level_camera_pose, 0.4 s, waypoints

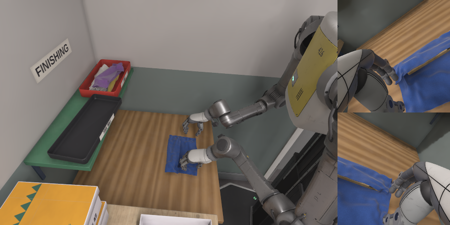R 165 813 748, -8 99 -6, -94 -6 33, 44, tips 14 21 134, 25 81 136, 7 81 135, -12 82 132. L 147 813 535, -5 100 7, 99 6 -11, 43, tips 14 -21 134, 25 -81 135, 7 -81 135, -12 -81 132. Base. Camera 885, 3 66 75, 100 -4 0
R541703437492599494406494533044t500500500i500500500m500500500r500500500 L537703384495600507599506489043t500500500i500500500m500500500r500500500 B500500500

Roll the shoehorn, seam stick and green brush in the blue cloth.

R540704437492599494406495533045t500499500i500499500m500499500r500499500 L535704384495600507599505489044 B501500500
